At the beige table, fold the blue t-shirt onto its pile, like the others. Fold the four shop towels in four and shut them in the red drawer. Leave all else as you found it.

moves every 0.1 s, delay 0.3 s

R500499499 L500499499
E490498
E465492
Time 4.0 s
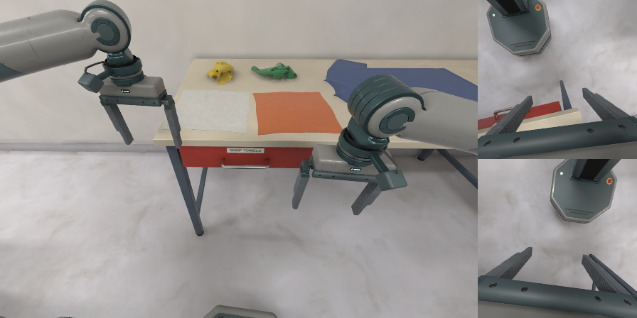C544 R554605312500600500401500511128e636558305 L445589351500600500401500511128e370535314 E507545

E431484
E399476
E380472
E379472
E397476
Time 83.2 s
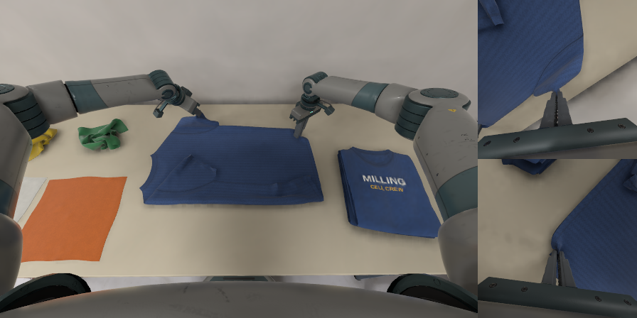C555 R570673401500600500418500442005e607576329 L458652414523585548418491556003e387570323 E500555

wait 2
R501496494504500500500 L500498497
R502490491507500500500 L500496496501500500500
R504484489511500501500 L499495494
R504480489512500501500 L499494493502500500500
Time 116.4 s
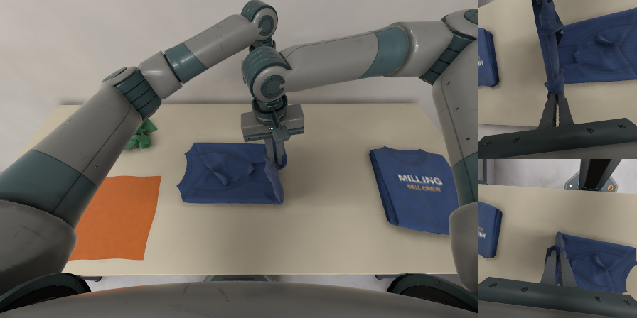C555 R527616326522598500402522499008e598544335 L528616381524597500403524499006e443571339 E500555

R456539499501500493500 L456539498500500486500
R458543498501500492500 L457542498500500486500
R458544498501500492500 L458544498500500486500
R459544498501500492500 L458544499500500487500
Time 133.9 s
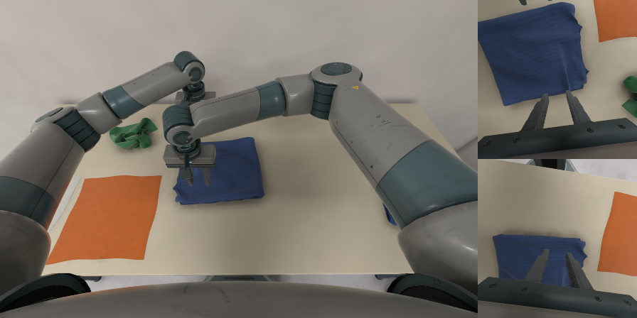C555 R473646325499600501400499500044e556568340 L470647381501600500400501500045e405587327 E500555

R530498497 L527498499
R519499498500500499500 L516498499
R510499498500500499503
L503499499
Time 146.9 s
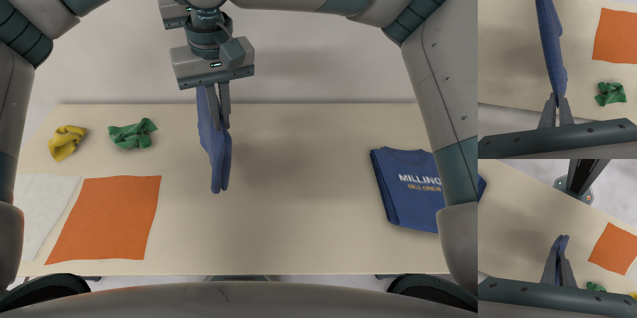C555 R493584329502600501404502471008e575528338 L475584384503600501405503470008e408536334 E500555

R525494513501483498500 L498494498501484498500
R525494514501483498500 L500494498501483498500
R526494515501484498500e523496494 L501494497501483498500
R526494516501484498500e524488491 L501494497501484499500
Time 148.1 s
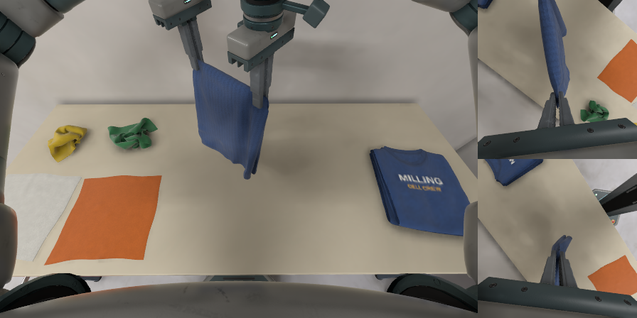C555 R517579344507600507434510426008e595521332 L474580383507600507434510426008e402535331 E500555

R524496520502483499500 L503496493502483499500
R523496521502483499500 L503496493502483499500
R523496521502483499500 L505497493502483499500e500495499
R523497521502484499500 L506497492502484499500
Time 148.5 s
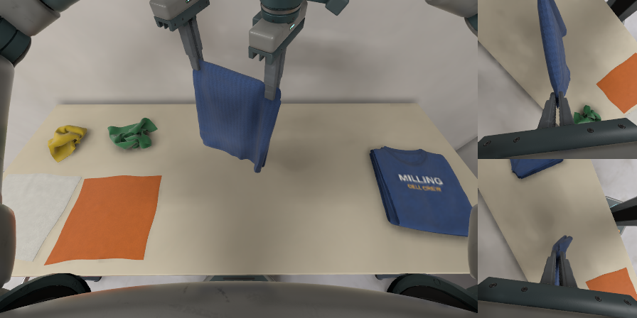C555 R524578351506599510447512416008e602523331 L474579381506599509448511416008e401534331 E500555

R523497522502484499500 L509497492501484499500
R523497522502484499500 L511497491501484499500
R522497523502484499500 L513497492501483499500
R522497524502483499500 L514497491502483500500
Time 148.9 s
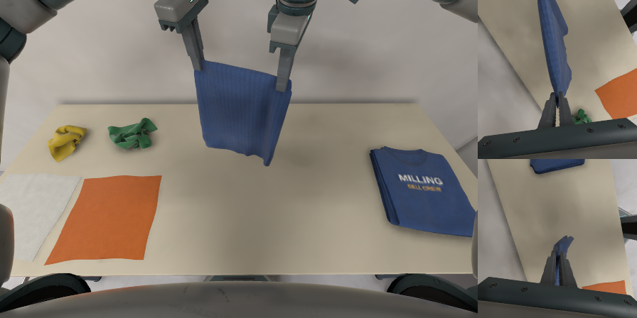C555 R531577358505599513463514408008e608525329 L476578380505599513463514408008e401533330 E500555

R521497524502483499500 L515497491502483500500
R521497524502484499500 L516497491502484500500
R519498522502485499500 L516498491502485500500
R517498520502487499500 L515498492502487500500
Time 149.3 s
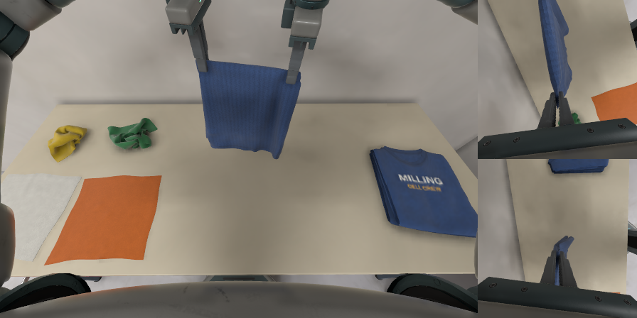C555 R537577365503599515480515403008e613527327 L480577377503599514480515403008e403531331 E500555

R513498516502490500500 L511499493501490500500
R509498511501492500500 L508499495501492499500
R505498506501495500500 L505499496
hold
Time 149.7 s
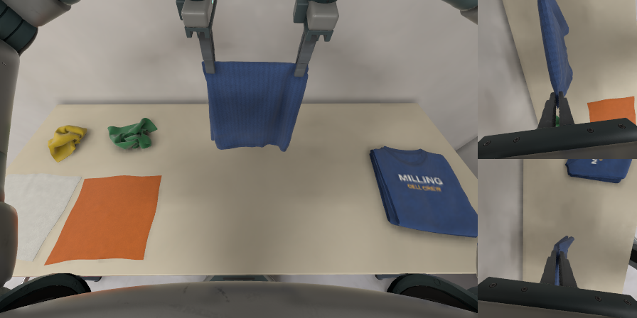C555 R543577372502599517495517402008e616529325 L485577375501599517495517402007e407530332 E500555

L500499498500499500500
hold
hold
hold
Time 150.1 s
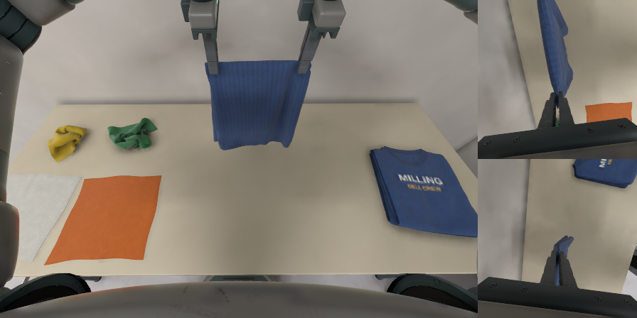C555 R545576375500598518500518402008e618530324 L486577374500598517500517402007e409529333 E500555

hold
hold
L498498498
R499499499
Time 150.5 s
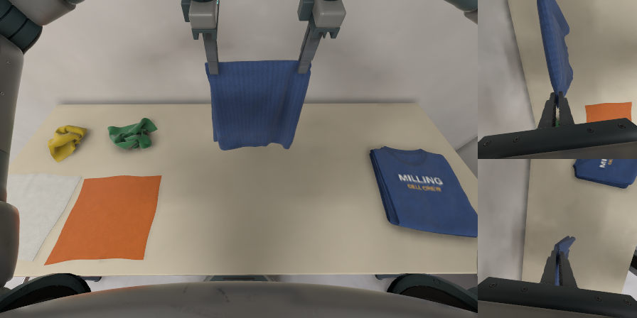C555 R545576375500598518500518402008e618530324 L486577374500599517500517401007e409529333 E500555

hold
hold
hold
R499498498
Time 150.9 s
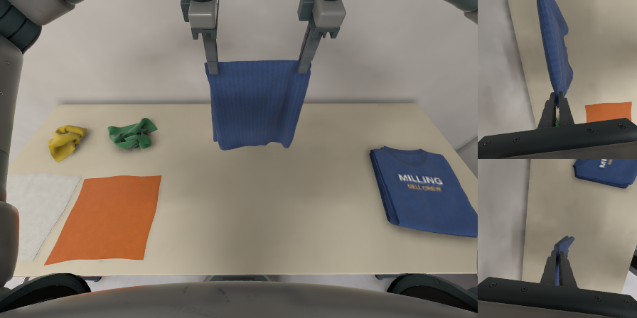C555 R545576375500598518500518402008e618530324 L486577374500599517500517401007e409529333 E500555

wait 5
R500499499
B499497500
B498491499
B496482498
L503499498 B495474497
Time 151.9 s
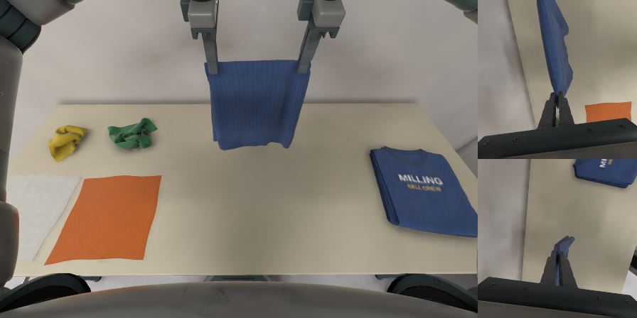C555 R545576375500598518500518402008e618530324 L486577374500599517500517401007e408529333 E500555

B493467496
B491461495
B490454494
B489448493
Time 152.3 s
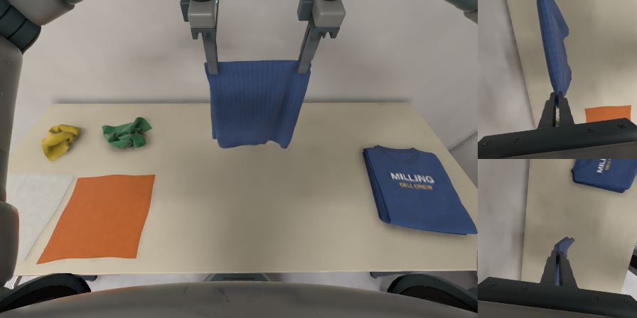C555 R545576375501598518500518402008e617530325 L486577374501599517500517401007e408529333 E500555

B487443493
B486439492
B485435492
B485432491
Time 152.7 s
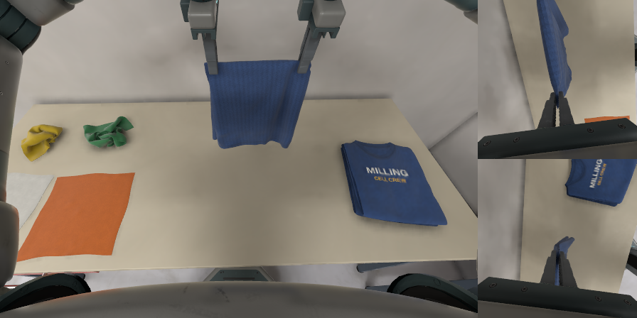C555 R545576375501598518500518402008e615530325 L486577374500599517500517401007e406529333 E500555

B484429491
B484428491
B484427491
B484427491
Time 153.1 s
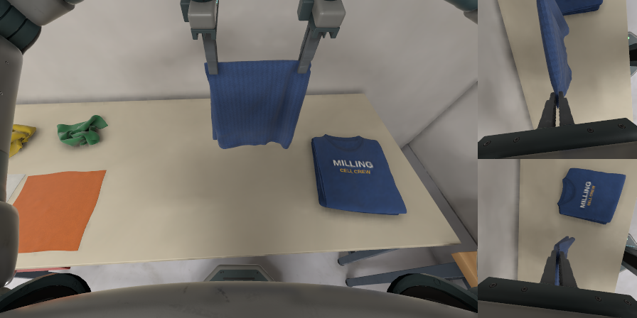C555 R545576375501598518500518402008e614530326 L486577374500599517500517401007e405529333 E500555

B484428491
B484431491
B485433491
B485436492
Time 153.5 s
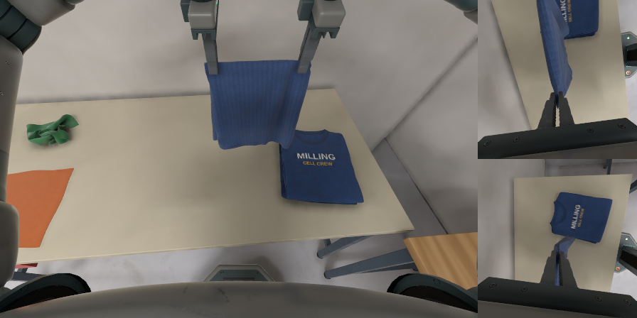C555 R545576375500598518500518402008e613530325 L486577374500599517500517401007e404529333 E500555

B487441493
B488446493
B489451494
B490457495
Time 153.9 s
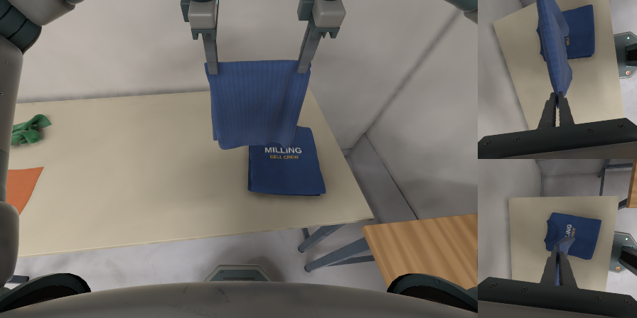C555 R545576375500598518500518402008e614530325 L486577374500599517500517401007e405529333 E500555

B492464495
B494472496
B496479497
B497486498
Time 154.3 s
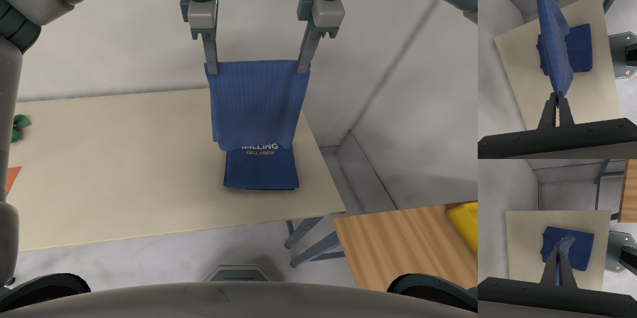C555 R545576375500598518500518402008e614530325 L486577374500599517500517401007e405529333 E500555

hold
hold
hold
hold
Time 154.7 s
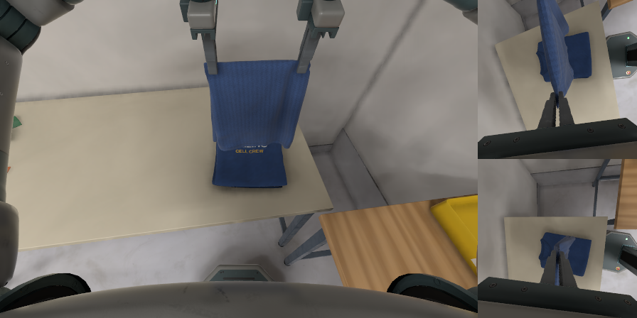C555 R544577375500598518500518402008e616530325 L485577374500599517500517401007e407529333 E500555

hold
hold
hold
hold
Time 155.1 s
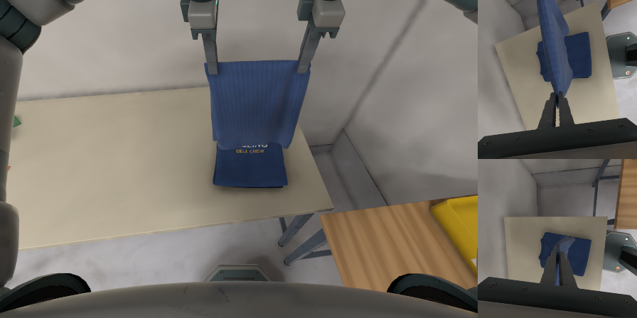C555 R545576375501598518500518402008e618530324 L486577374500599517500517401007e409529333 E500555

hold
hold
hold
hold
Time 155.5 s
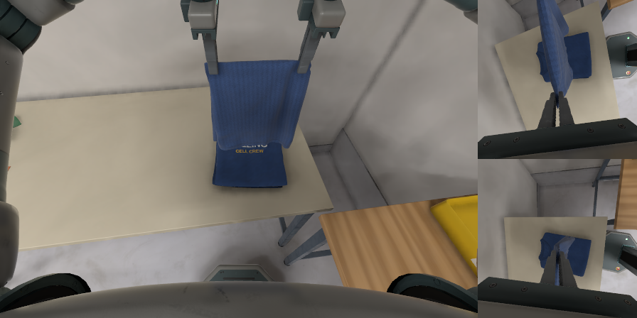C555 R545576375500598518500518402008e617530324 L486577374500599517500517401007e408529333 E500555

hold
hold
hold
hold
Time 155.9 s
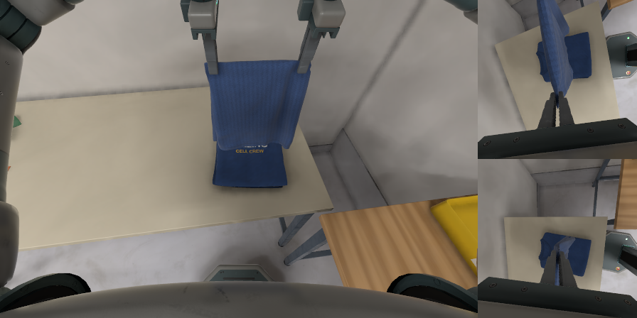C555 R545576375500598518500518402008e618530324 L486577374500599517500517401007e408529333 E500555

hold
R499499503 L499499503
R500499508 L500499508
R500499516501500500500 L500499516501500500500
R500499523 L501499524
R501499532502500500500 L501499532502500500500
R501499538503500500500 L501499538503500500500
R501500542 L501499542504500500500
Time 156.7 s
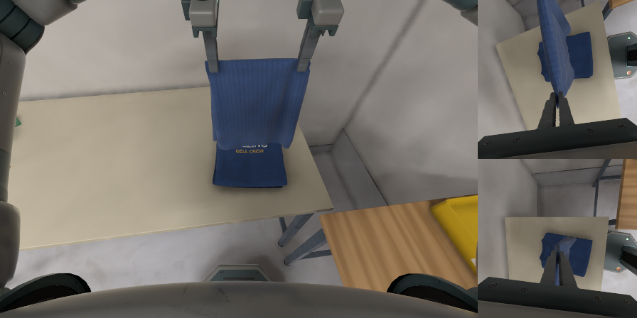C555 R545576378500598518500518402008e617530325 L486577377500599517500517401007e409529333 E500555

R501500544504500500500 L500499544504500500500
R500500544504500500500 L500498544505500500500
R501499544505500500500 L500498544505500500500
R500499543505500500500e478500510 L500498544506500500500e524499506
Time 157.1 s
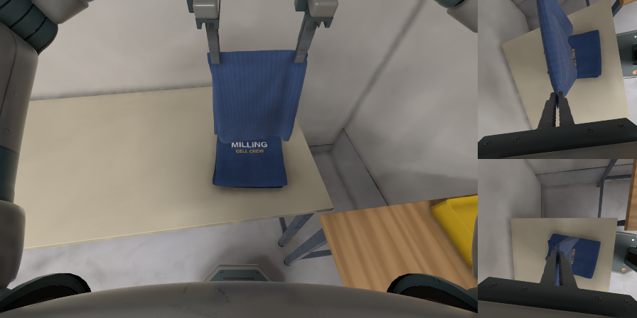C555 R545577389500598519500519402008e613531327 L487577389500598519500519402007e414530335 E500555

R501499544506500500500e477499510 L501498545506500501500e527498505
R500500546506500500500 L500499547506500501500
R500501549506500500500 L500500549506500500500
R500504552507500500500 L499503552507500500500
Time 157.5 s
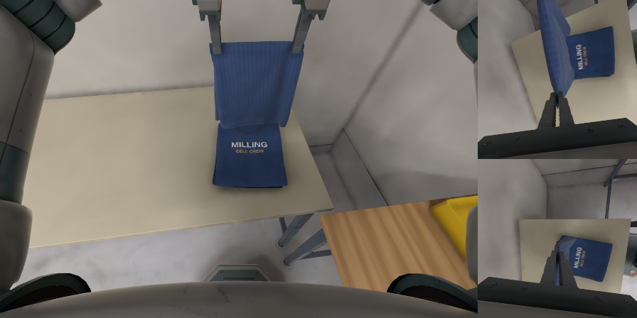C555 R545577403500597523500523403008e606532330 L487577403500597523500523403007e420530336 E500555

R500507554508500500500 L499506554508499500500
R500509552509500500500 L499509552509500500500
R500510547509500499500 L499510547509500500500
R500512536508500499500 L499512536508500500500
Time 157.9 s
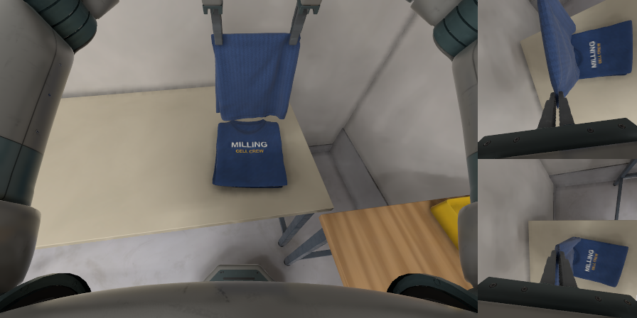C555 R545578418499596527500527404008e598532334 L487578418500596527500527404007e429530338 E500555

R500513523507500499500 L500513523507500500500
R499514503506500500500e506510500 L500514503506500500500e494509502
R500516485505500500500 L500516484505500500500
R500518467504500500500 L499518467504500500500
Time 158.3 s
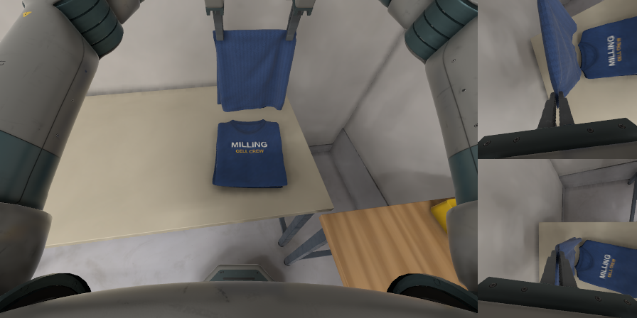C555 R545582432500594535500535406008e589534336 L487582432500594535500535406007e438533339 E500555

R499520456 L499520455503500499500
R499522453502500500500 L499522452502500499500
R499523454502500501500 L499524454502500499500
R499524457503500501500 L499525457503500500500e470512495
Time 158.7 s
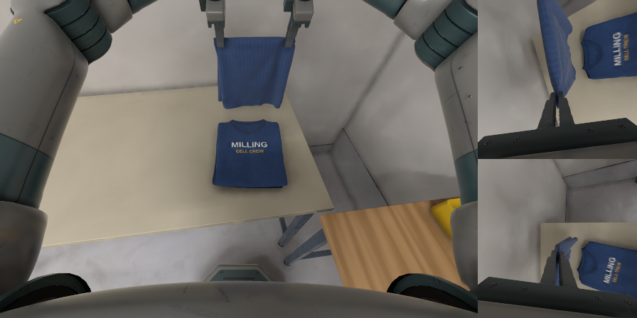C555 R546587429500592540500540408008e595537335 L487587429499592540500540408007e432536339 E500555

R500526458503499500500 L499526459503500500500
R500526460504499500500e526514488 L499526460503500500500
R500526460504500500500 L499526460504500500500
R499527461504500500500 L499526461504500500500
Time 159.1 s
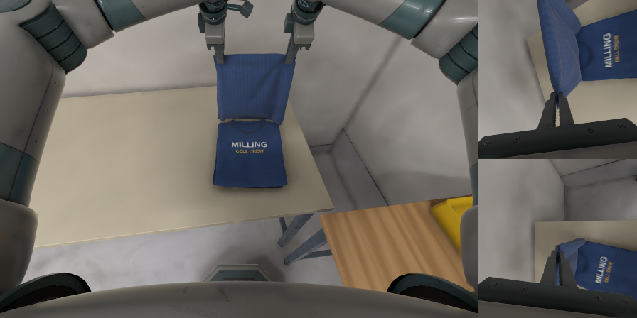C555 R546594416500590543500543410008e608542331 L487594416500590543500543410007e419540337 E500555

R499527462504500500500 L499527462504500500500
R499527462504500500500 L499528462504500500500
R500528463504500500500 L499528463504500500500
R499528463505500500500e510514492 L500529463505500500500e488531496
